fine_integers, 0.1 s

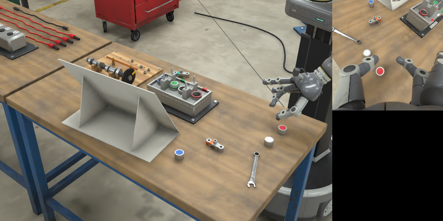R 509 205 902, 58 -41 -70, -52 -85 7, 47, tips 0 -36 176, 30 125 157, 0 34 178, -30 125 157. Base. Camera 1604 943 1803, -50 -64 -58, -78 62 -1
50913,20505,90186,25811,-6916,10483,4748,0,-3650,17585,3034,12490,15675,0,3428,17802,-3034,12470,15696,0,0,0

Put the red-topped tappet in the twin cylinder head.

49850,23273,88271,26173,-6161,10664,4809,0,-3668,17581,3034,12559,15618,0,3485,17795,-3034,12476,15691,0,0,0
